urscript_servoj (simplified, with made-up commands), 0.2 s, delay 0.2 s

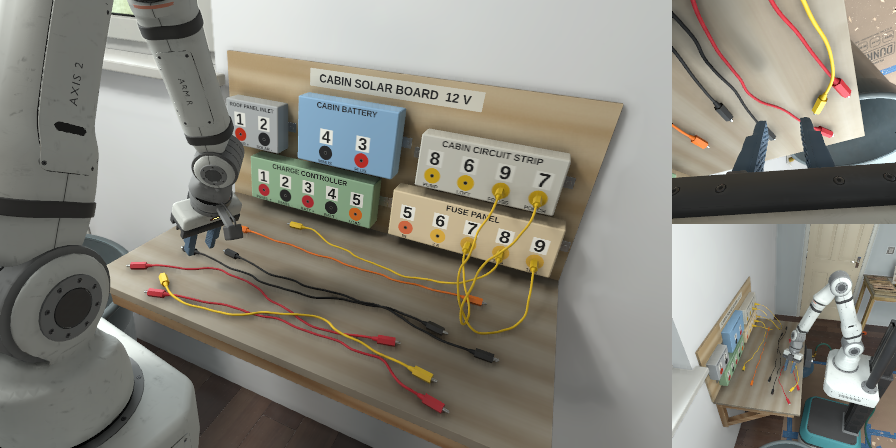R joints -12 18 142 70 25 -132, 395 159 98, 9 42 -90, -98 22 0, 33. Torso joints 543. Camera -70 -435 547, 75 47 -48, 55 -83 6
servoj([-0.2051, 0.3099, 2.4812, 1.2210, 0.4316, -2.2963])
rq_move(179)
set_torso([0.543])

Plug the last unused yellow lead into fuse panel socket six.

servoj([-0.3984, 0.4297, 2.4960, 1.5303, 0.3911, -2.6015])
